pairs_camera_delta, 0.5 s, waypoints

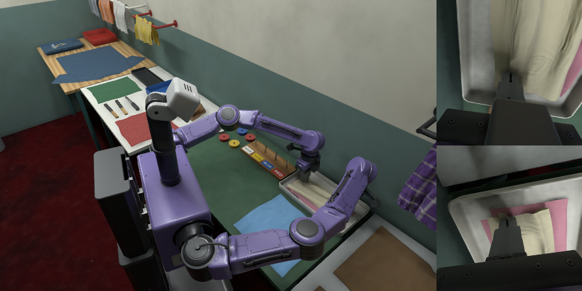R 491 242 1050, 7 76 65, -81 42 -41, 2. L 372 140 1179, 7 76 65, -80 43 -42, 2. Base. Camera 887, -3 -78 -63

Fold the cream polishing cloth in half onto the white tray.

R: position x=+2 y=+2 z=+1 rotation rx=-0.1 ry=-0.2 rz=+0.2 grip=+11 | L: position x=+0 y=+2 z=+1 rotation rx=-0.3 ry=-0.2 rz=+0.2 grip=+11 | base forward=+0 left=+0 turn_left=+0.0
